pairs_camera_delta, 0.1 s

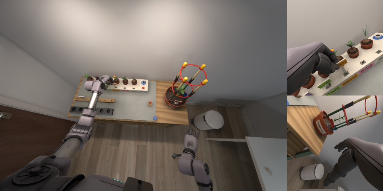R 333 311 686, 55 22 80, 12 -97 19, 96, tips 15 -12 123, 26 105 124, 5 106 125, -16 106 122, -40 102 103. L -291 -113 883, 23 27 93, -18 95 -24, 0, tips 15 -42 124, 21 -55 125, 5 -53 125, -12 -42 56, -28 -39 52. Base. Camera 924, 0 -40 -92

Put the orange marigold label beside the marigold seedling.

R: position x=+0 y=+0 z=+0 | L: position x=+0 y=+2 z=+4 rotation rx=-0.8 ry=-0.5 rz=+0.2 thumb thumb_x=+7 thumb_y=-40 thumb_z=-25 index index_x=-2 index_y=+21 index_z=-11 middle middle_x=+0 middle_y=+20 middle_z=-13 ring ring_x=+0 ring_y=+0 ring_z=+0 little little_x=+0 little_y=+0 little_z=+0 | base forward=+0 left=+0 turn_left=+0.0
